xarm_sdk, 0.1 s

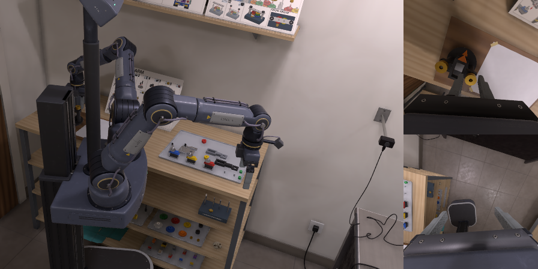R 528 -188 360, 0 0 -100, 0 -100 0, 110. L -251 584 125, 0 0 -100, 100 -3 0, 33. Base. Camera 272 -1218 1136, 7 85 -52, 99 -1 13
right.set_servo_cartesian([527.6, -188.3, 359.7, 179.9, 0.0, -0.1])
right.set_gripper_position(850)
left.set_servo_cartesian([-251.1, 583.6, 124.8, -179.8, 0.2, 88.4])
left.set_gripper_position(258)
base.move(0.0, 0.0, 0.0)

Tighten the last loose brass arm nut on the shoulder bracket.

right.set_servo_cartesian([527.6, -188.4, 359.6, 180.0, 0.0, -0.1])
left.set_servo_cartesian([-251.4, 584.0, 125.1, -179.7, 0.3, 114.4])
base.move(0.1, 0.0, 0.0)
